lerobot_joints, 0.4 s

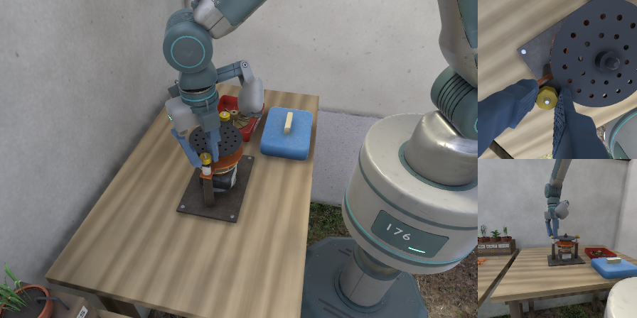R joints 54 28 102 -2 54 -113, 331 -428 169, -7 4 -100, -87 49 8, 24. Torso joints 163. Base. Camera 711 -124 620, -61 -38 -69, -52 85 0
{"j1.pos": 54.2, "j2.pos": 28.0, "j3.pos": 102.0, "j4.pos": -1.9, "j5.pos": 54.1, "j6.pos": -113.2, "grip.pos": 27, "t1.pos": 162.8, "forward.pos": 0.0, "left.pos": 0.0, "turn_left.pos": 0.0}

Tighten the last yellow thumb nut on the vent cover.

{"j1.pos": 54.8, "j2.pos": 27.8, "j3.pos": 102.3, "j4.pos": 2.9, "j5.pos": 53.7, "j6.pos": -63.5, "grip.pos": 0, "t1.pos": 162.9, "forward.pos": -0.1, "left.pos": -0.1, "turn_left.pos": 0.0}
